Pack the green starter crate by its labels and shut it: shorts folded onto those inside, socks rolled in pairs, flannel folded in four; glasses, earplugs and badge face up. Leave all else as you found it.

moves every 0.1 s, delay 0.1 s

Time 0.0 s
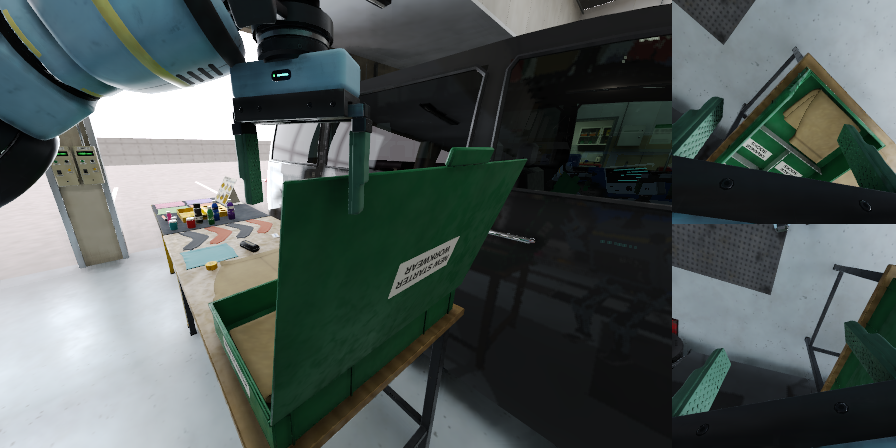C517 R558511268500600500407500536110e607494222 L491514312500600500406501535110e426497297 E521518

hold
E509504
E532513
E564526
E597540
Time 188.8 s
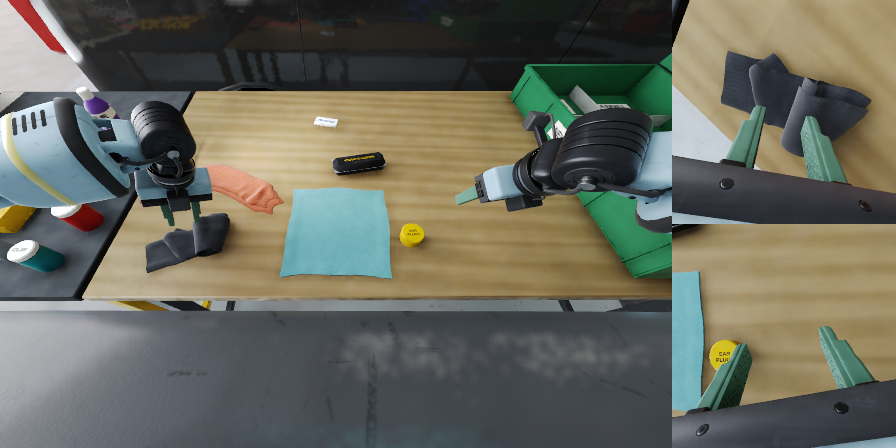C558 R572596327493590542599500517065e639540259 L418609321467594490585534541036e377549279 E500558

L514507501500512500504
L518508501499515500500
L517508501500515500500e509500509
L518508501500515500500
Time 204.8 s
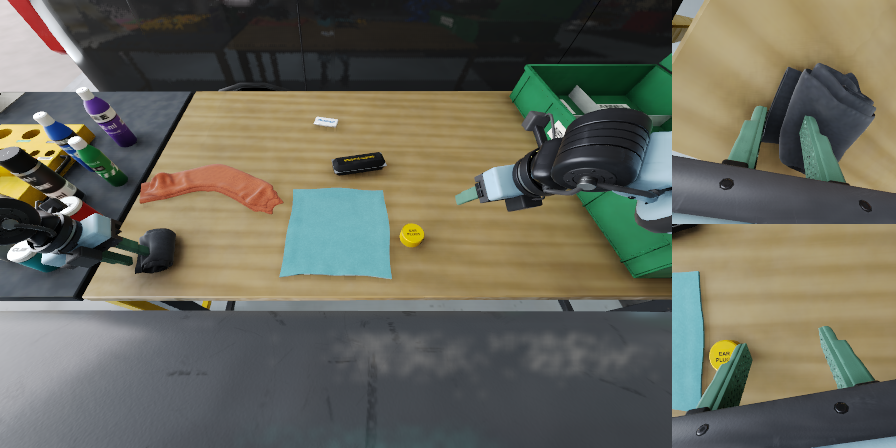C558 R572596327493590542599500517065e639540259 L388624307519597515587476543033e355543231 E500558

L499478500495500511500
L502478500495500511509
L509482504494500511500
L516485508494500512509
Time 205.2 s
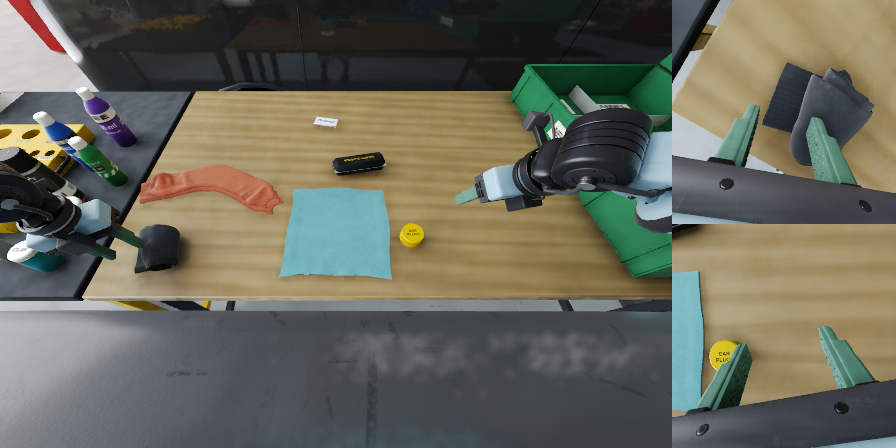C558 R572596327493590542599500517065e639540259 L389615307503600508590494544046e355544234 E500558

L520486511494500513500e509512537
L519488510494500512500e511508538
L512492506496500507500
L504498501
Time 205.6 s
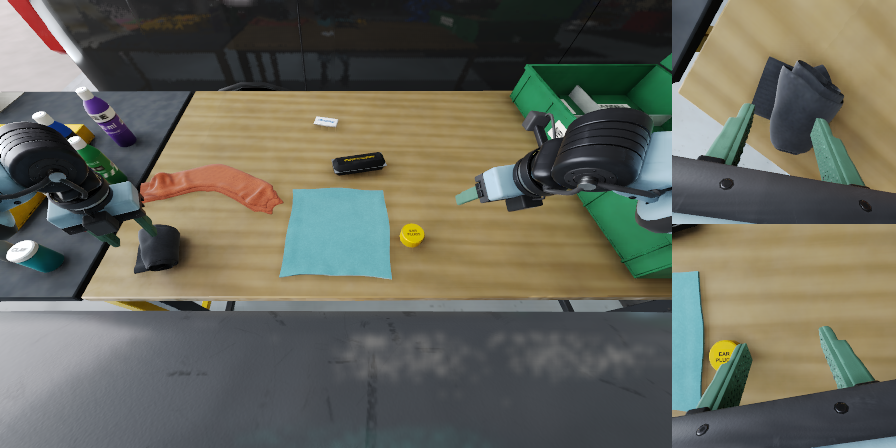C558 R572596326493590542599500517065e639540259 L397609311486599499589513544055e359548248 E500558

hold
hold
hold
hold
hold
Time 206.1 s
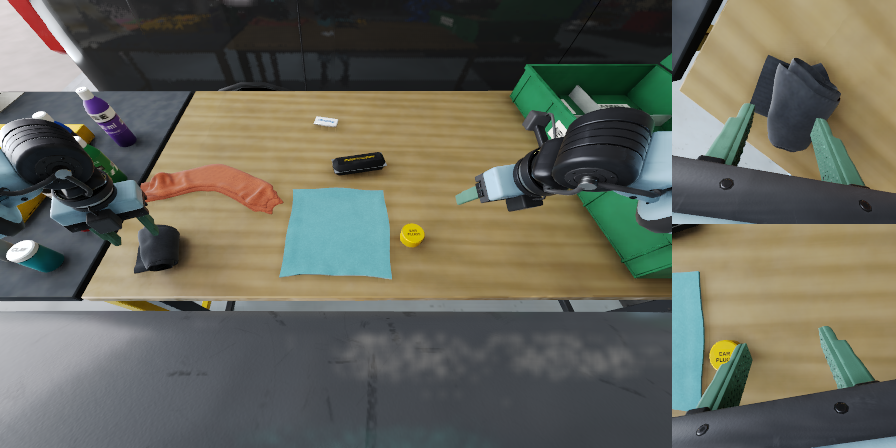C558 R572596327493590542599500517065e639540259 L397609311485599499589514544055e360549250 E500558

L514501501500508499497
L529501503500515498500
L536501504500517498500
L535502503500516498497
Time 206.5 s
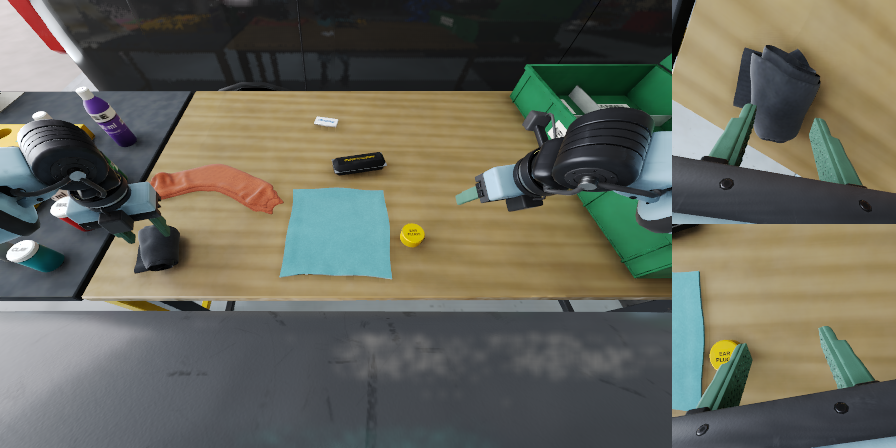C558 R573596327493590542599500517065e639540259 L405609312487599501594512530052e361550254 E500558

L534502503500516497500
L533501503500516497500
L533501503500517498500
L534501503500517498497
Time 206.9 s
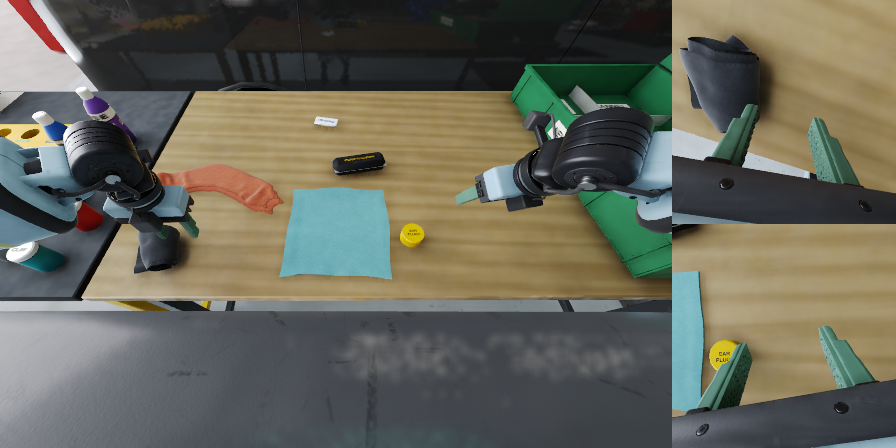C558 R573596327493590542599500517065e639540259 L420610313491600503599509506049e366554262 E500558

L534501503500516497500
L534502503500516497497e515504520
L534502502500516497500
L534501503500516497500
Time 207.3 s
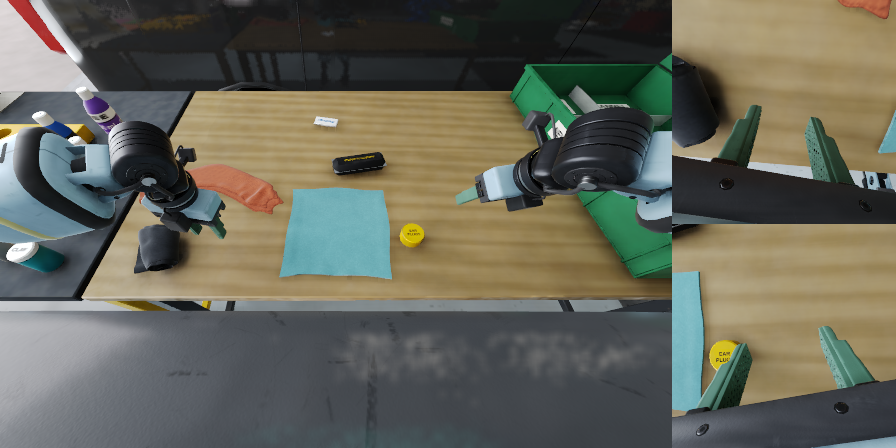C558 R572596327493590542599500517065e639540259 L435611315496600505598505480043e372557271 E500558

L534501503500516498500
L534501503500517498497
L534501502500517497500
L532501502500515497500
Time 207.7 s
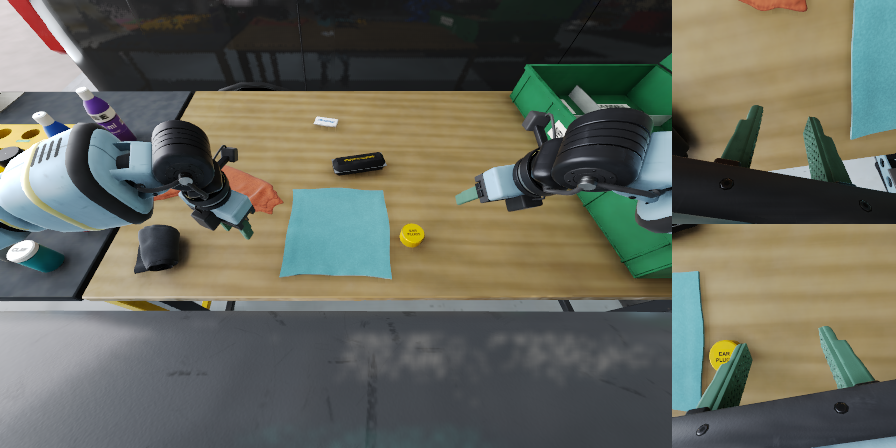C558 R572596327493590542599500517065e639540259 L450611316500600505590502456040e380559279 E500558

L520501501500509498500
hold
hold
L499500500500500500500
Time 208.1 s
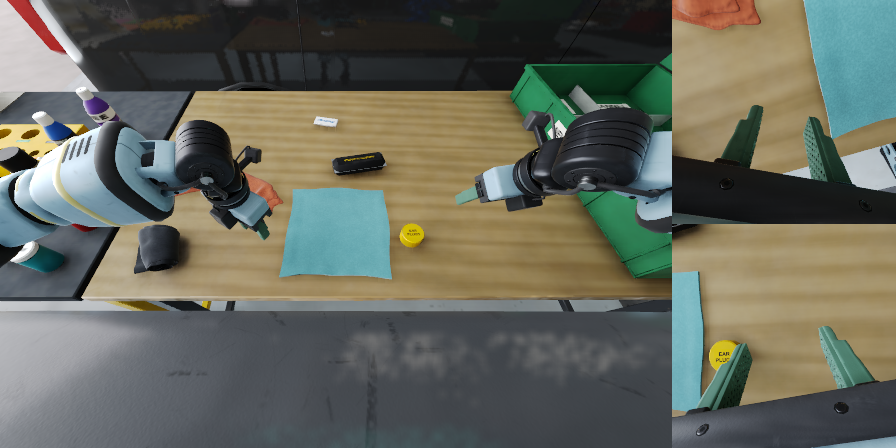C558 R572596327493590542599500517065e639540259 L457611316503600505584500446040e385561284 E500558

B501500500
B509500500
B523500501
B538499501
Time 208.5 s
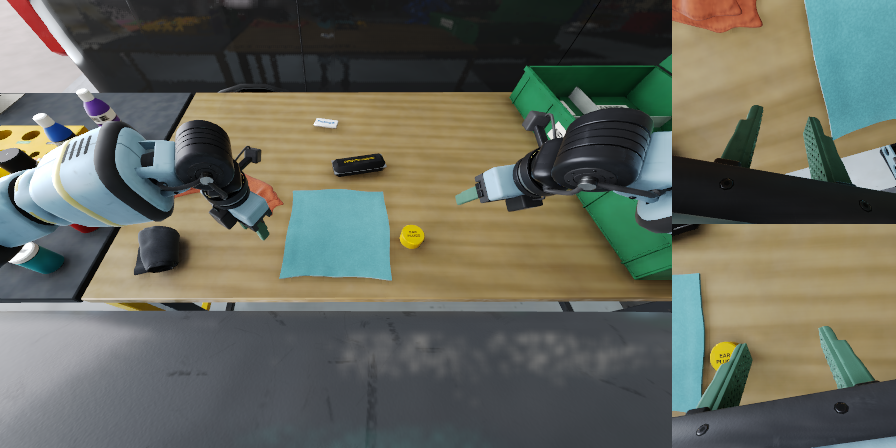C557 R572596327493590543599500517065e639540259 L457611317503600505584500446040e385561284 E500558

B549498501
B552498501
B548498501
B537499501
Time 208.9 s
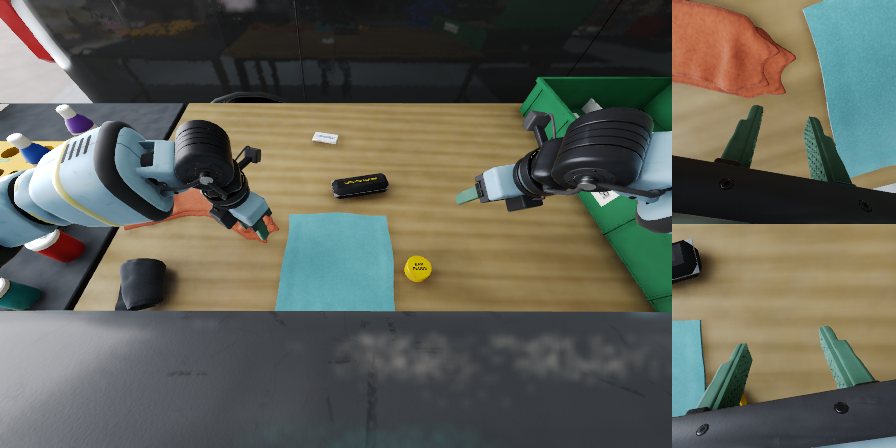C558 R572596326493591542599500517065e639540255 L457612316503600505584500446040e385561280 E500558

B522499501
hold
hold
hold
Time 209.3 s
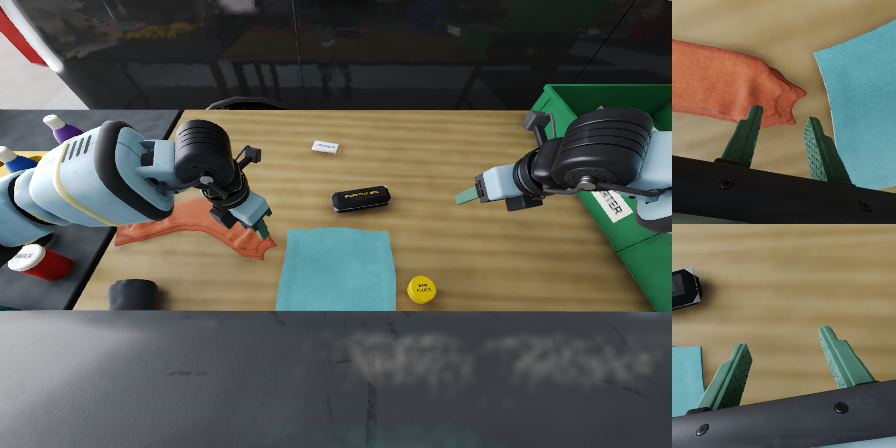C558 R572596326493591542599500517065e639540258 L457612316503600504584500446040e385561283 E500558

hold
hold
hold
hold
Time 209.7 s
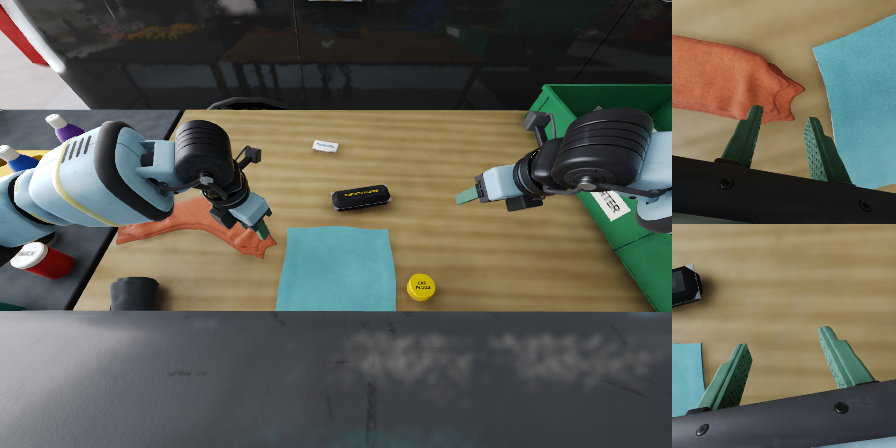C558 R572596327493590542599500517065e639540258 L457611316503600505584500446040e385561283 E500558

hold
hold
hold
L498513501
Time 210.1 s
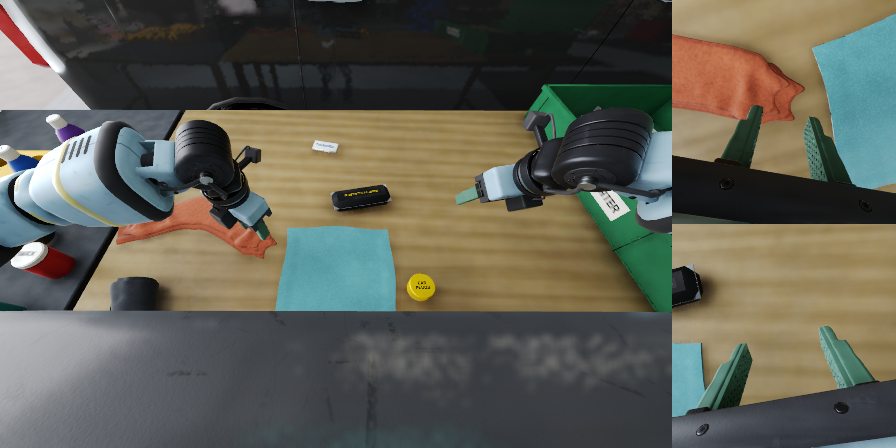C558 R572596327493590542599500517065e639540259 L457611316503600505584500446040e385561284 E500558

L497525501500501500504
L496530501
L496529502500501500500
L498521501
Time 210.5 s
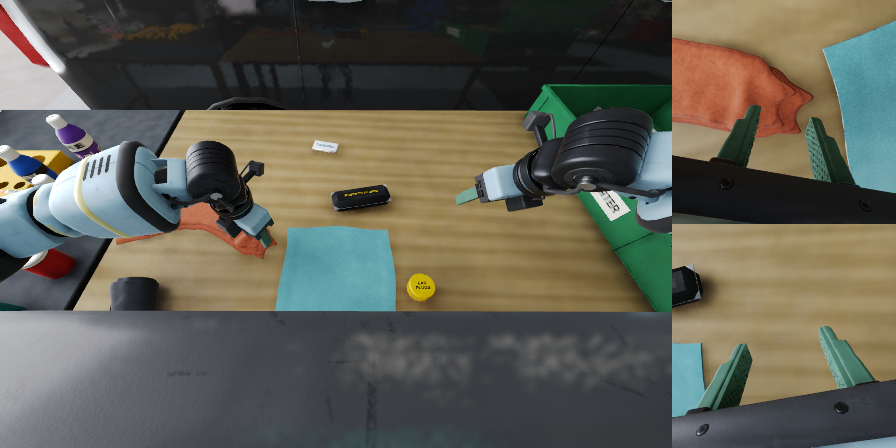C558 R572596327493590542599500517065e639540259 L456622317503600504584500445044e385565282 E500558

L500512500
L500508500
L500507500500500500497
L499504501
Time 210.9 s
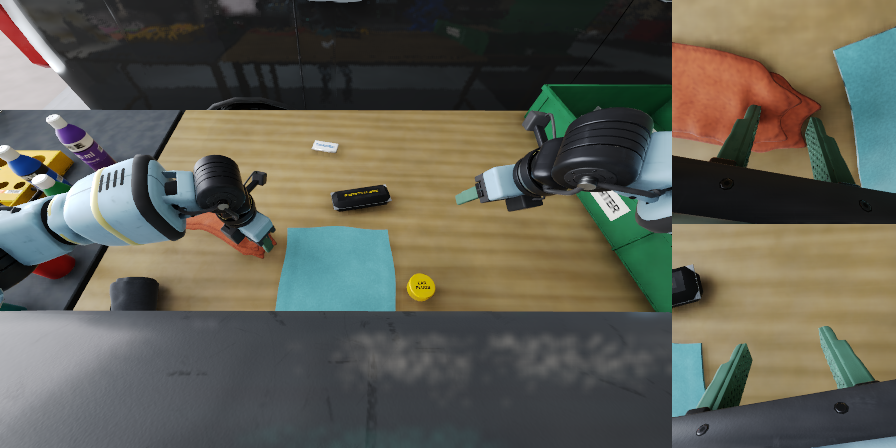C558 R572596327493590542599500517065e639540259 L455627317503600505584500445043e385568281 E500558

L497503501500500500497
L496503502
L496502502499500500497
L496502503
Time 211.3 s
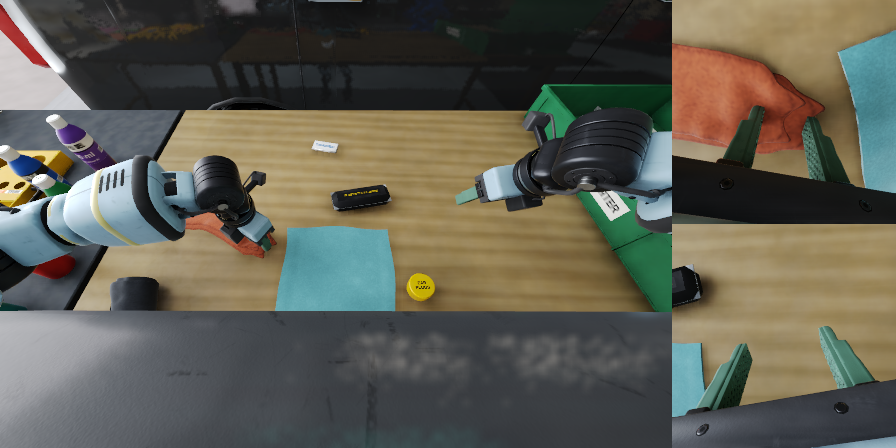C558 R572596327493590542599500517065e639540259 L454628318502600505584501445035e385568281 E500558

L496503503500500500497
L496503502
L496502502500500499497
L495502502
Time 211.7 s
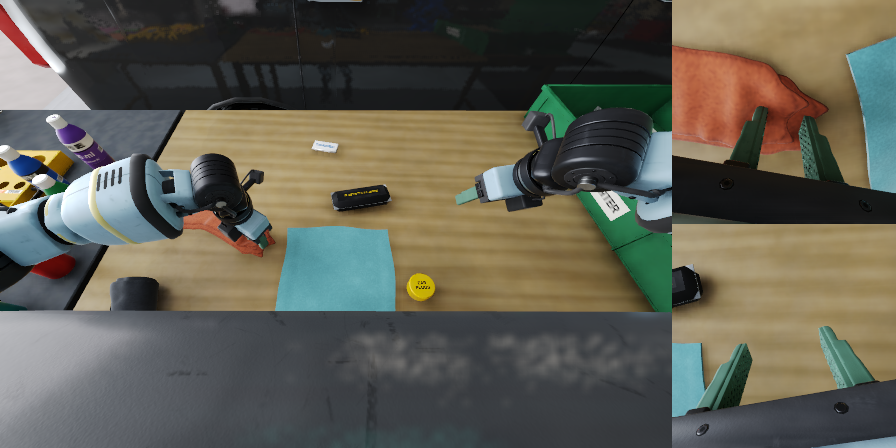C558 R572596327493590542599500517065e639540259 L453628319502600505583501445029e385567281 E500558

L496503502499500500497
hold
L498503501500500500497
hold
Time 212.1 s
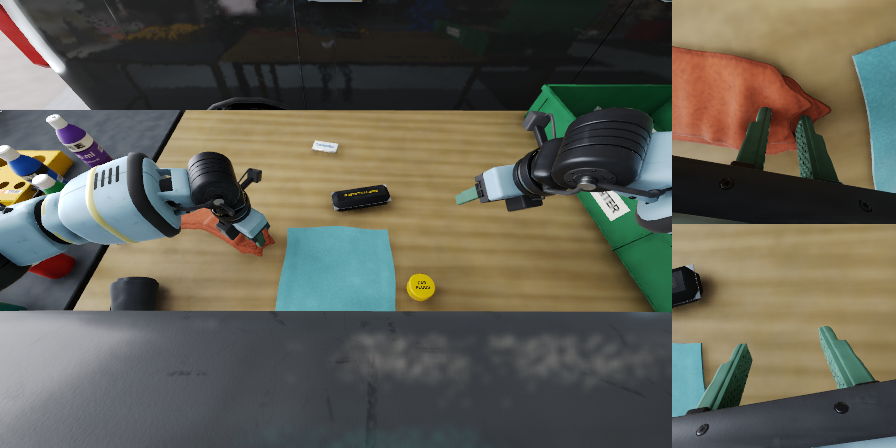C558 R572596327493590542599500517065e639540259 L452628320502600505583501445022e384567280 E500558

L499503500500500500497
hold
L500502499499500499497
L499498500495500494500
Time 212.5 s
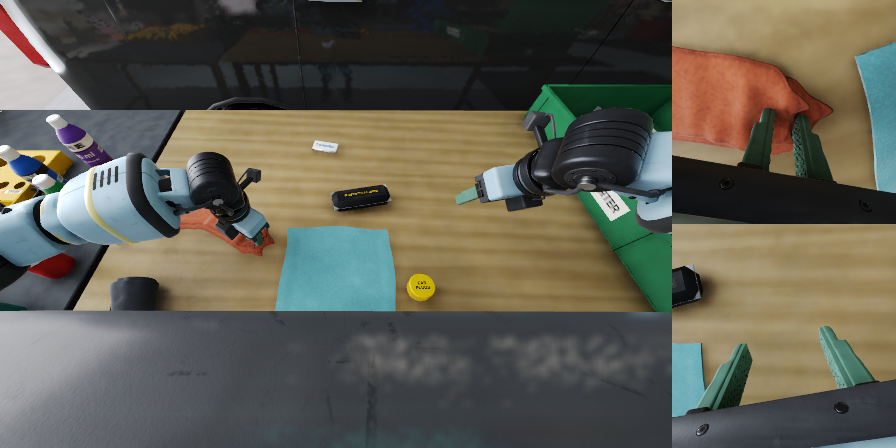C558 R572596327493590542599500517065e639540259 L452628320502600505583501445016e384567280 E500558

L498493501492500489497
L497489502491499486500
L497488502491500486497
L496491503492500487500
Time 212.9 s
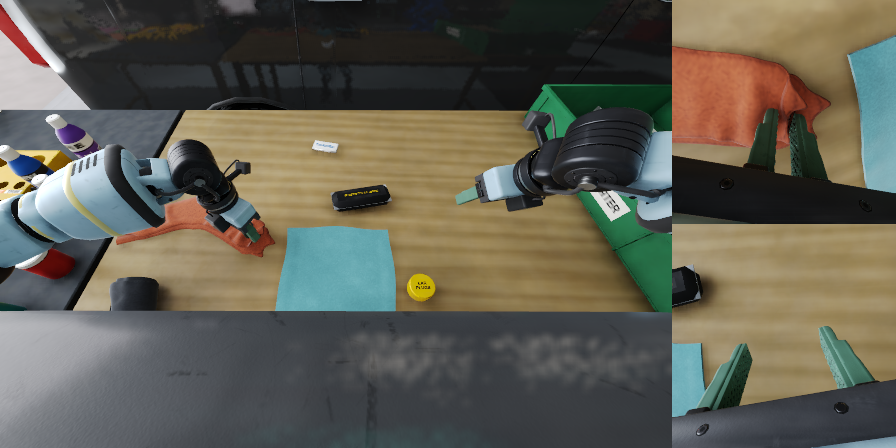C558 R572596327493590542599500517065e639540259 L451624320519598494582481446010e381566277 E500558

L495494504492500487497
L494496504492500488500
L494496504492500488497
L494496504492500488500
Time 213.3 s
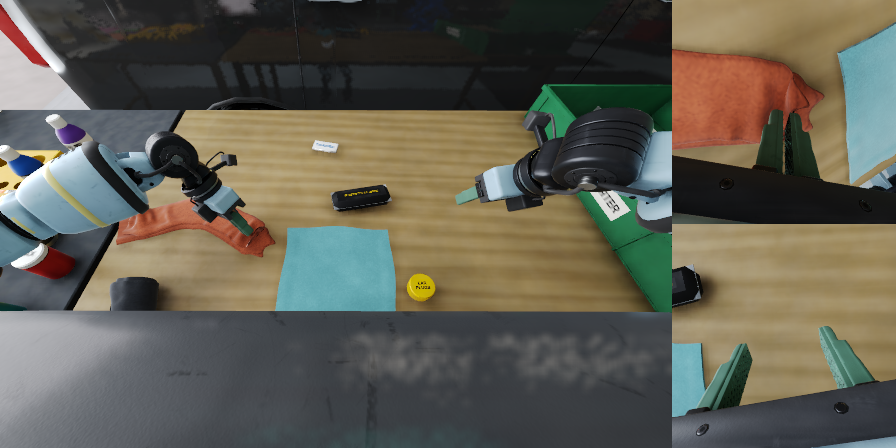C558 R572596327493590542599500517065e639540259 L448621322537591482576460450000e378566274 E500558

L493497504492500488500
L492500505492500488500
L491503506492500489500
L491504506492500489500
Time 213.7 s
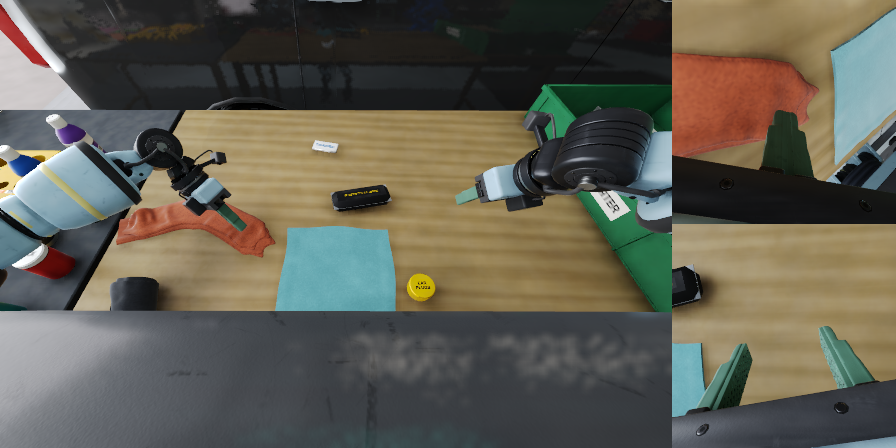C558 R572596327493590542599500517065e639540259 L445621324553580472567440456000e378568273 E500558

L491504506493500489500
L492507505493500489500
L494508504494500491500
L497505502496500495500
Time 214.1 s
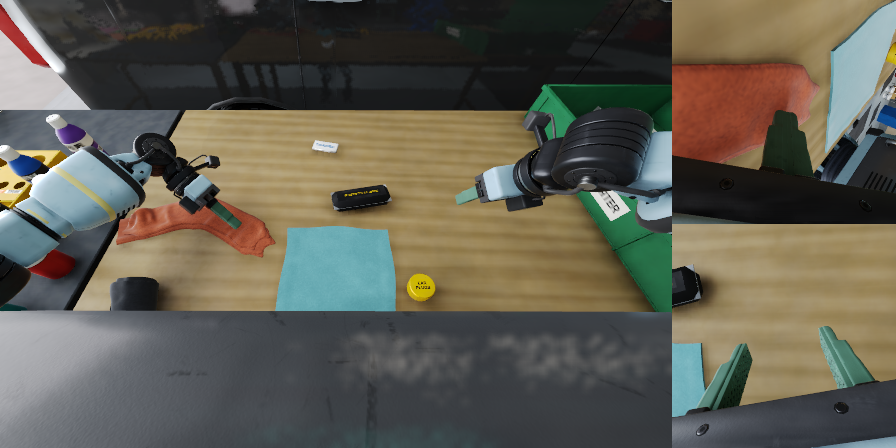C558 R572596327493590542599500517065e639540259 L441623326565567464556426463000e381572275 E500558

hold
L500500500
hold
L500500500501500501508
L503498498504500505500
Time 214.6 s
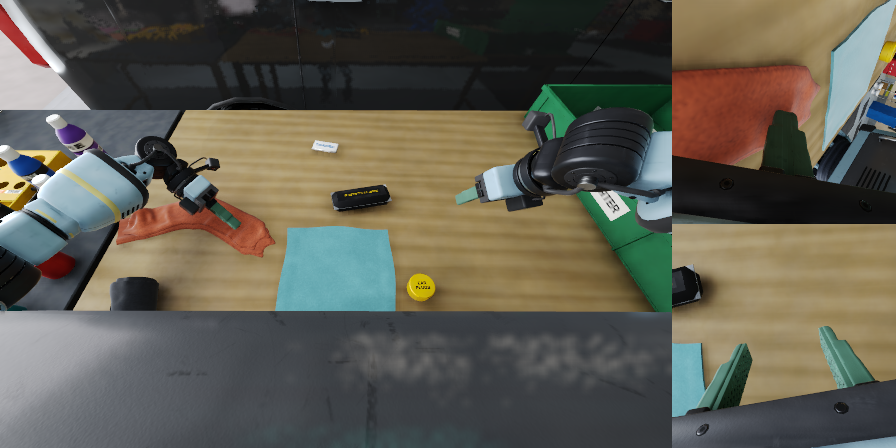C558 R572596327493590542599500517065e639540259 L441624327567564462554423465000e383573276 E500558

L505495496507500510508
L507493496508500512500e490486497
L506493496508500512507
L506493496508500512500
